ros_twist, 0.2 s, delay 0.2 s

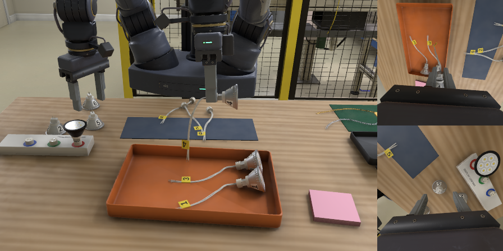R 582 -168 73, 0 0 -100, 91 -41 0, 64. L 679 143 156, 17 9 -98, -98 -8 -18, 16. Camera 1336 219 450, -86 -16 -48, -18 98 0

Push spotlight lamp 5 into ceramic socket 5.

right_twist: {linear: {x: 0.000, y: 0.000, z: 0.000}, angular: {x: 0.00, y: 0.00, z: 0.00}}
right_gripper: {position: 0.064}
left_twist: {linear: {x: 0.000, y: 0.000, z: 0.000}, angular: {x: 0.00, y: 0.00, z: 0.00}}
left_gripper: {position: 0.000}
